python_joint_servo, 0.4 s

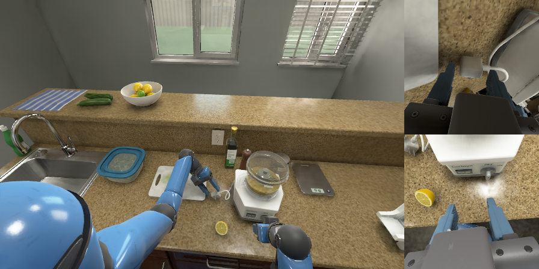R joints -24 -1 130 0 -99 0, 459 -49 1062, 46 20 -87, 40 -91 0, 50. L joints 15 32 60 41 -105 9, 589 204 965, -7 -67 -74, 33 -72 61, 54. Torso joints 783. Base. Head 25 38. Camera 109 37 1722, 71 33 -62, 42 -91 0
right.servo_j([-0.416, -0.016, 2.269, -0.002, -1.727, -0.001])
right.gripper.move(0.050)
left.servo_j([0.255, 0.556, 1.043, 0.708, -1.827, 0.162])
left.gripper.move(0.054)
torso.move(0.783)
base.move(0.000, 0.000, 0.000)
head.move(0.437, 0.663)

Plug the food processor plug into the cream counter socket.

right.servo_j([-0.415, -0.015, 2.268, -0.001, -1.727, -0.001])
left.servo_j([0.240, 0.550, 1.021, 0.706, -1.797, 0.155])
head.move(0.435, 0.663)
